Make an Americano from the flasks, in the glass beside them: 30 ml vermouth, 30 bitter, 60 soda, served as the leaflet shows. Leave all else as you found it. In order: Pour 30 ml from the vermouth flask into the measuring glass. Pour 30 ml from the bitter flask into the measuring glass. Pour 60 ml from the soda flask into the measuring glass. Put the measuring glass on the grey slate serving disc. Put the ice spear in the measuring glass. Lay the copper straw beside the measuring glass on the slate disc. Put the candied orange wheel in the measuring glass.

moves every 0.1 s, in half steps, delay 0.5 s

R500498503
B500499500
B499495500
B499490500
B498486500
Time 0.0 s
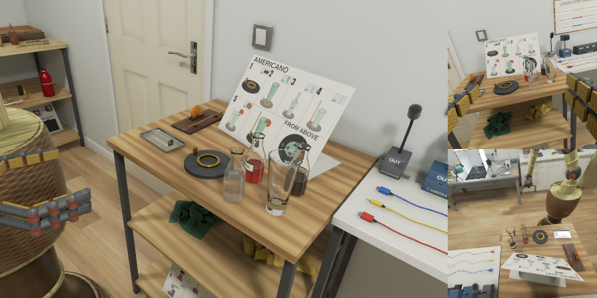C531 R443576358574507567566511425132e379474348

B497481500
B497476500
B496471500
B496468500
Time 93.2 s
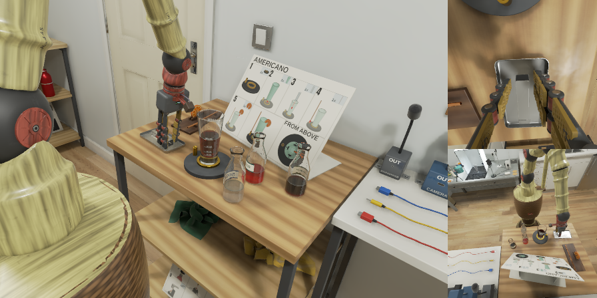C531 R465622479487598512430500429038e453469412

hold
hold
hold
hold
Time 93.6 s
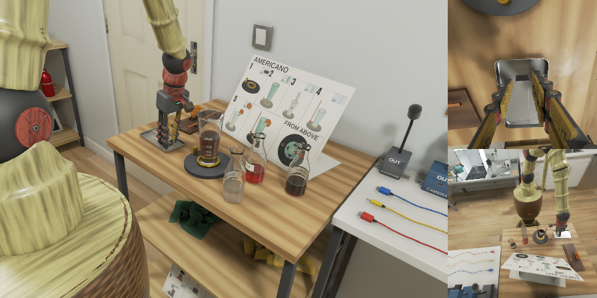C531 R465622479487598512430500429025e453469412

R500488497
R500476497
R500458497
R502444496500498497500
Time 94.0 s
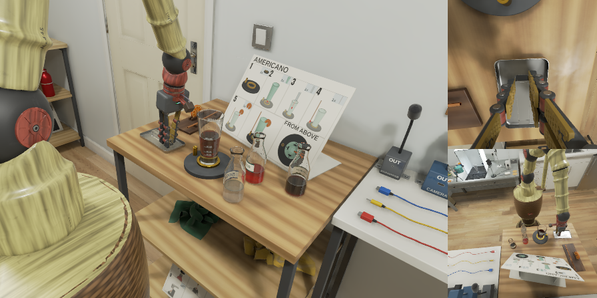C531 R465622479487598512430500429021e453469412

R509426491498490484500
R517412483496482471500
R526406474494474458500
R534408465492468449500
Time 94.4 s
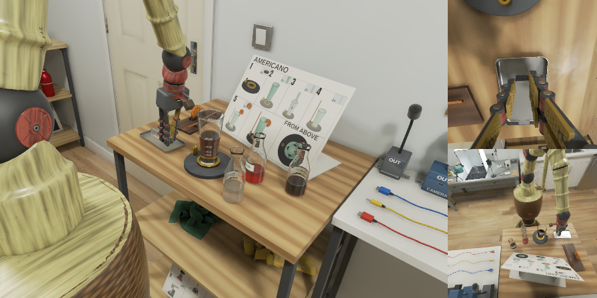C531 R465616479488598512430500429022e452467409

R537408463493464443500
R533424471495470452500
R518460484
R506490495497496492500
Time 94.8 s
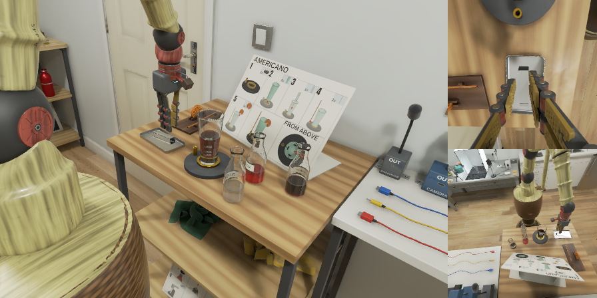C531 R468601476505599510440511421018e445456399

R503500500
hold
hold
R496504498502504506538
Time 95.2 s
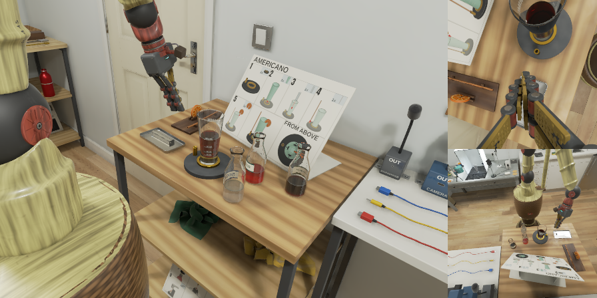C531 R474587470533594511461524411000e437450388

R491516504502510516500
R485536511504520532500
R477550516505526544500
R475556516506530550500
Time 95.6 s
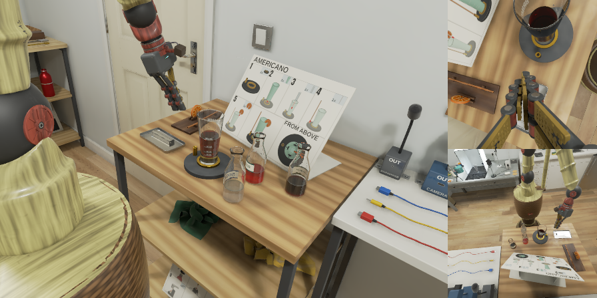C531 R474587470533594510462523411000e437450389

R474552519508530549500
R479538512505522538500
R487522507503514525500
R493508500504508512500
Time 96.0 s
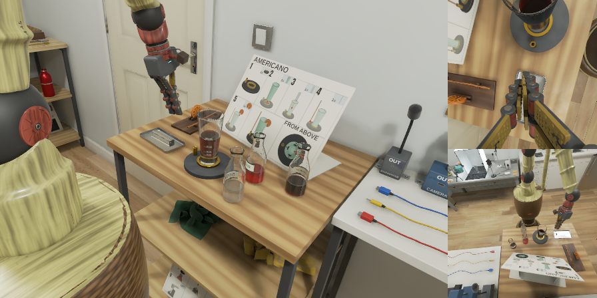C531 R471595473515599508447515417004e442453395

hold
R499496498501500502500
hold
hold
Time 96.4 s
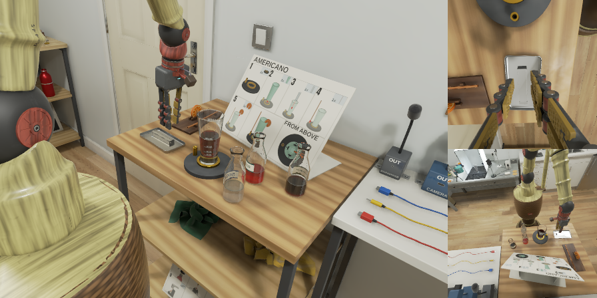C531 R467604477490599511432501427037e450458401

R500506497
R499518498500498500500
R498536501500496500500
R500548503502494499500
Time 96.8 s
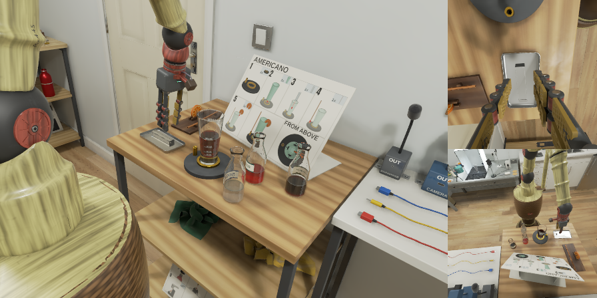C531 R467604477488599512431500428038e450459402

R498550501
R497542502500498500500
R497530502
R497526500
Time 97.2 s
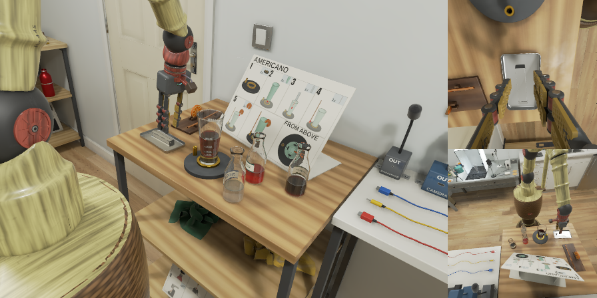C531 R467608477488599512432500427038e451461404

R499518498
R498510497
hold
hold
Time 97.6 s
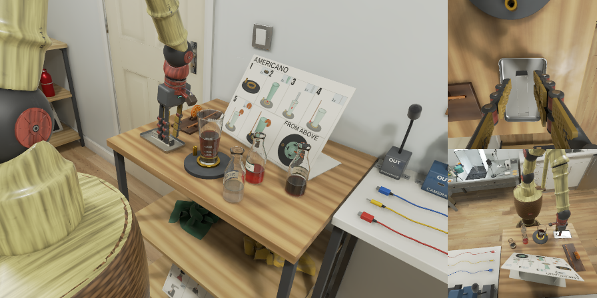C531 R466619479487599511433500426038e453467410

hold
hold
R502496499501500502462
hold
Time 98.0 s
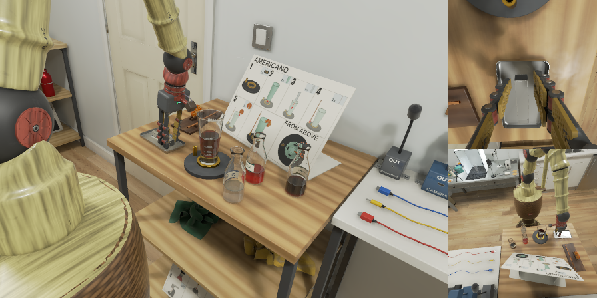C531 R465622479487599511433500425038e453469412

hold
hold
hold
hold
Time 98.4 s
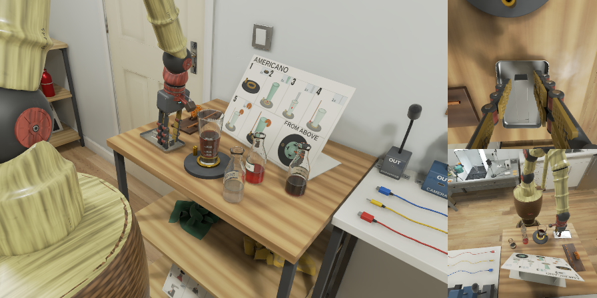C531 R466621479487598512433500426038e453469412

hold
hold
hold
hold
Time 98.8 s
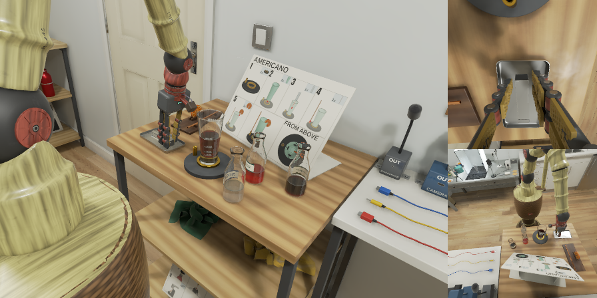C531 R466621479487598512433500426022e453469412

R500488497
R500478497
R500462497
R501446494500498497500
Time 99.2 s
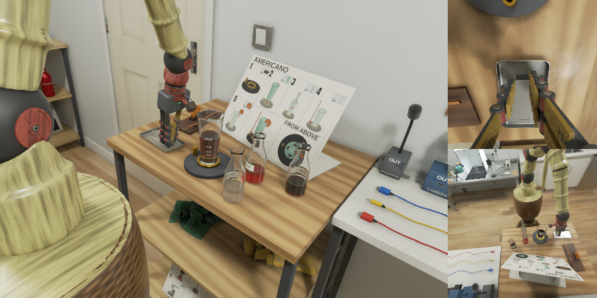C531 R466621479487598512433500425021e453469412

R507426490498490484500
R516414481496482471500
R524406472495474456500
R531406465494470448500
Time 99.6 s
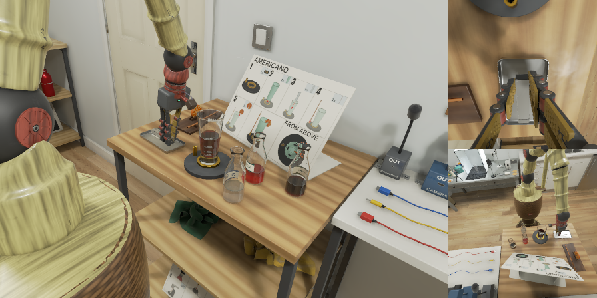C531 R466616479487598512433500425021e453467410

R537406463493468443500
R540410463495466442500
R542412462495466442500
R542414462495466442500
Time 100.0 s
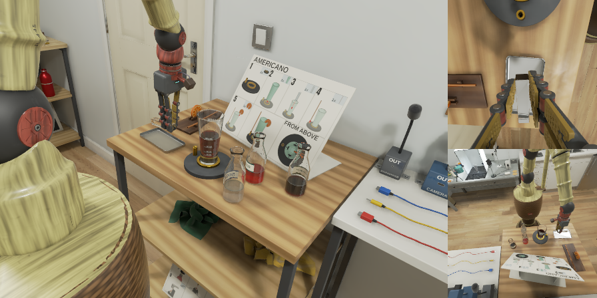C531 R469601475504599510444511418021e445456399

R541418461495466442500
R541422461495466442500
R541426461495468442500
R541432461495468442500
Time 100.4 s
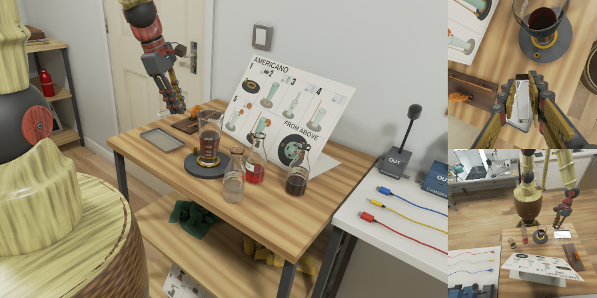C531 R477583468541590512473525407021e436448384

R539440462495466442500
R537446463495466442500
R534454465495466442500
R531466468496468444500
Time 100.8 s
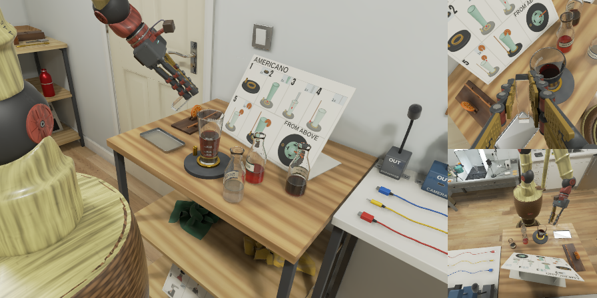C531 R486565459572564525511525404021e431446370

R521494475497474455500
R513518483498482470500
R506526491498490484500
R503520493
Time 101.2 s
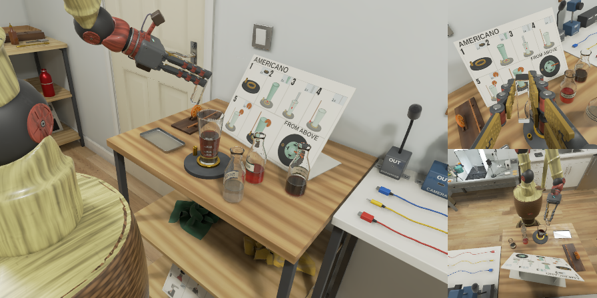C531 R493556453584537540538513409021e430447361

hold
hold
hold
R500498497
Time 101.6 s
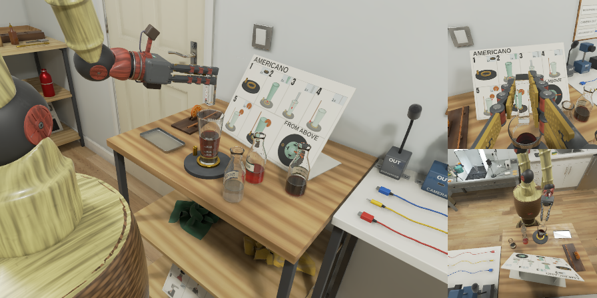C531 R496558449584517552553500415021e432453365

hold
hold
R500496497502500499500
R500496497
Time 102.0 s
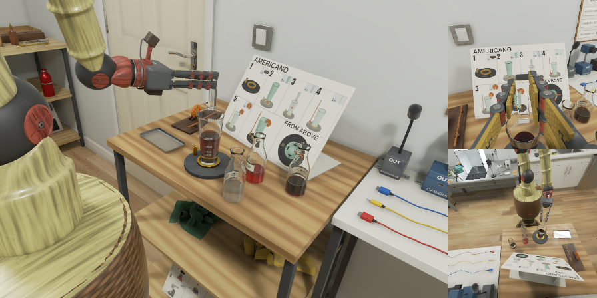C531 R496559449584518552553500415021e432454366

hold
hold
R500504497498500501500
R502514499498500504500
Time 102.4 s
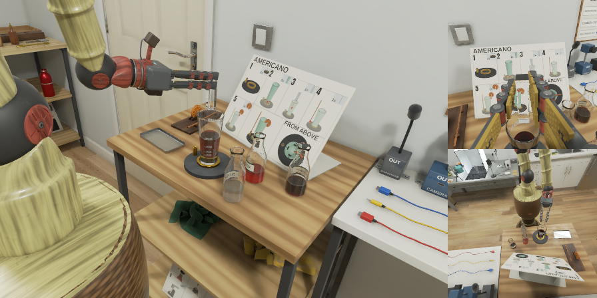C531 R496559449584517552553500415021e432454367

R506528501496500508500
R510540503494500512500
R511550505492500513500
R511554502492500513500
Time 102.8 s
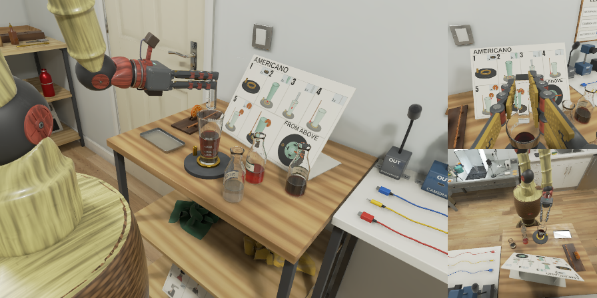C531 R496560449584518552553500415021e432454367

R510552503492500513500
R508546501492500513500
R507534500494500509500
R504520499497500507500
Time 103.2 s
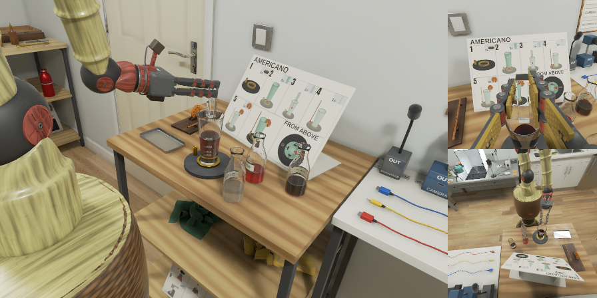C531 R498570451582527551553500415021e434456372

R503512498498500504500
R503506498
R502500499498500501500
R500496497
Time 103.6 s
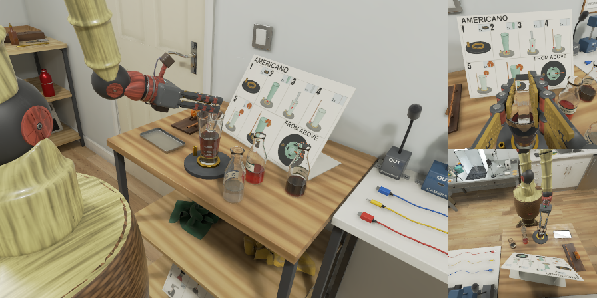C531 R500578452580535549552500415021e436459377

hold
hold
hold
hold
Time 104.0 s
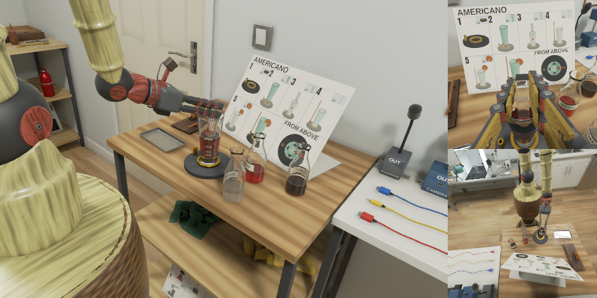C531 R500581452579537549552500415021e437459378

R500498497500500500510
R500498497500500500508
hold
hold
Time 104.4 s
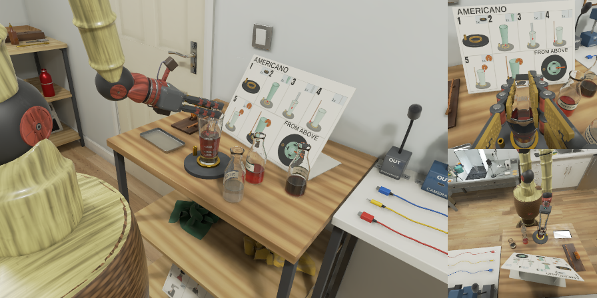C531 R500580452579537549552500415021e437459378

hold
hold
hold
hold
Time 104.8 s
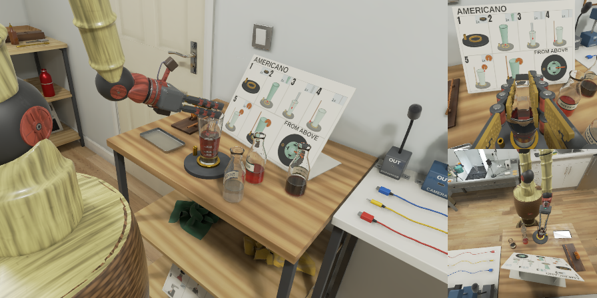C531 R500581452579537548552500415024e437459378

hold
hold
R496488495
R493478493
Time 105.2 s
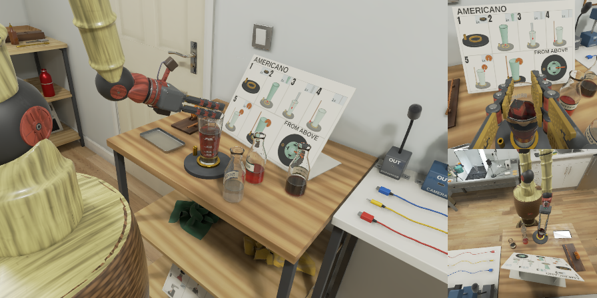C531 R500581452579537548552500415029e437459378

R485460489
R481450487504504502500
R482452503513520511500
R488466521521536519500
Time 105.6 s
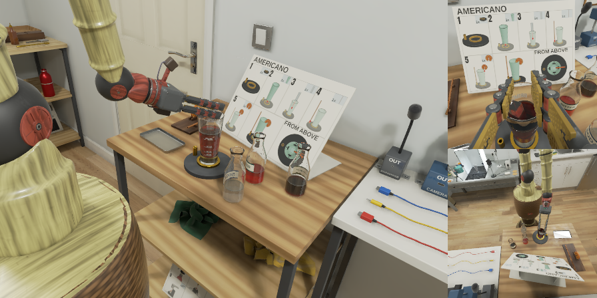C531 R500579452579537549552500415029e436459378

R491482539526546523500
R495496544528550524500
R496504545529552526500
R496506545529552526500
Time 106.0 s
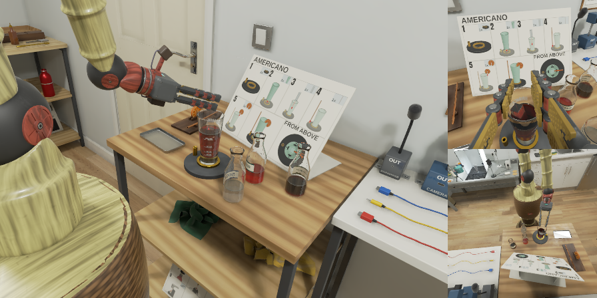C531 R496571451581539544544508411029e433453371

R494508546530552525500
R495510548530550525500
R496514550532550526500
R495518551530550528500
